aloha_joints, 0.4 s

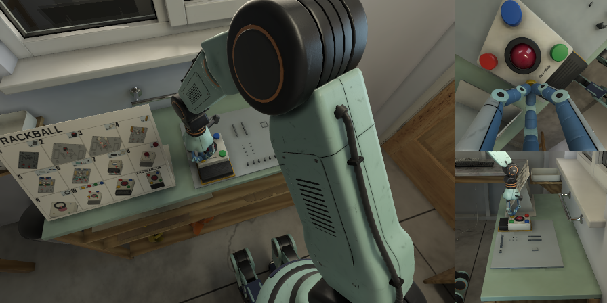R joints -19 28 104 -6 38 -161, 435 163 77, 0 0 -100, -100 -9 0, 1, tips 0 -9 147, 7 4 147, -7 3 147. Torso joints 172. Base. Head -17 57. Camera 42 188 698, 52 -16 -84, -30 -95 0
[-0.340, 0.488, 1.813, -0.104, 0.669, -2.811, 0.00, 0.000, -0.009, 0.147, 0.007, 0.004, 0.147, -0.007, 0.003, 0.147, 0.172, 0.000, 0.000, 0.000, -0.301, 0.999]

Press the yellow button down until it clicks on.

[-0.306, 0.455, 1.835, -0.093, 0.681, -2.793, 0.00, 0.000, -0.008, 0.146, 0.007, 0.004, 0.146, -0.006, 0.005, 0.146, 0.172, 0.000, 0.000, 0.000, -0.301, 0.998]
